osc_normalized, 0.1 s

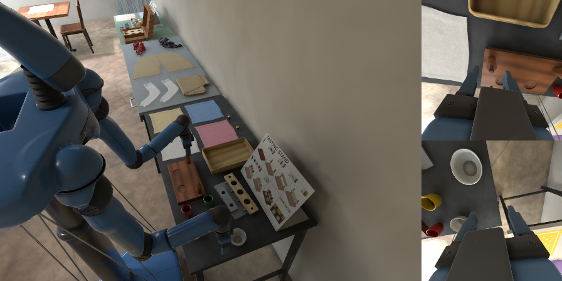R 450 -250 957, 0 0 -100, 0 -100 0, 70. L 446 346 954, 0 0 -100, 0 -100 0, 56. Base. Camera 286 -713 2015, 21 70 -68, 95 -31 -3

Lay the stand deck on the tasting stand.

[0.000, 0.000, 0.000, 0.000, 0.000, 0.000, -0.49, 0.000, 0.000, 0.000, 0.000, 0.000, 0.000, -0.19, 0.007, 0.036, -0.007]
